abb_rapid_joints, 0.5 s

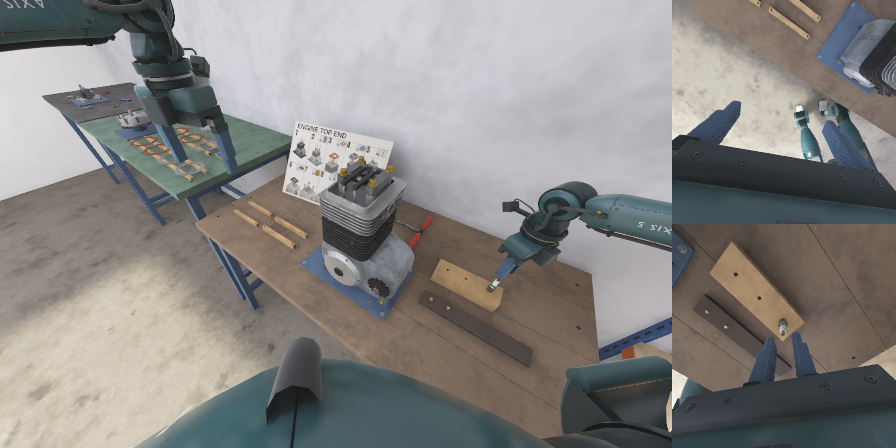R joints 109 84 -126 103 -92 73 4, 378 -463 130, 0 -1 -100, 27 -96 1, 22. L joints 125 29 -115 76 -60 91 13, 525 183 386, 0 0 -100, -46 -89 0, 110. Torso joints 349. Base. Head -7 43. Camera 112 -10 582, 73 -9 -68, -13 -99 0
T_ROB_R: MoveAbsJ [108.8,83.7,-126.1,103.0,-92.3,72.7,3.5], vmax, fine, tool0;
T_ROB_R: g_MoveTo 22.0;
T_ROB_L: MoveAbsJ [124.8,29.1,-115.4,75.9,-59.5,91.1,13.0], vmax, fine, tool0;
T_ROB_L: g_MoveTo 110.0;
Set_torso [349.1];
Set_base [0.0,0.0,0.0];
Set_head [-7.3,42.9];

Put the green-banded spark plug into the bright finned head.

T_ROB_R: MoveAbsJ [104.6,81.8,-127.1,101.5,-93.0,67.5,4.2], vmax, fine, tool0;
T_ROB_L: MoveAbsJ [125.0,29.0,-115.3,75.7,-59.4,91.5,12.9], vmax, fine, tool0;
Set_torso [346.4];
Set_base [0.1,0.1,0.0];
Set_head [-7.1,42.9];
